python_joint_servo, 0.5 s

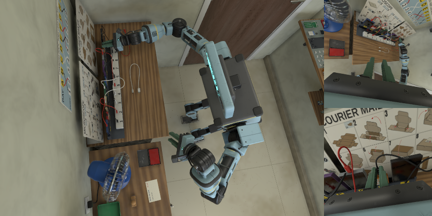R joints 86 65 -52 85 33 -29 -135, 718 -517 149, 95 -9 -29, -10 -100 0, 8. L joints 128 45 -39 101 106 -97 -121, 477 186 429, 36 -63 -69, -25 -78 58, 22. Torso joints 355. Base. Camera 669 304 1436, -17 -25 -95, -97 22 11
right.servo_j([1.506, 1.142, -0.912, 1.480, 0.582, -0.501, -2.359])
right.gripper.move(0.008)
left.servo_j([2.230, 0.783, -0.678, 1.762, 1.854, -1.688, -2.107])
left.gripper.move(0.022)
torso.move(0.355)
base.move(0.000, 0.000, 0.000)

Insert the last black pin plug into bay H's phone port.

right.servo_j([1.491, 1.134, -0.917, 1.467, 0.573, -0.493, -2.353])
right.gripper.move(0.000)
left.servo_j([2.231, 0.780, -0.679, 1.759, 1.853, -1.688, -2.107])
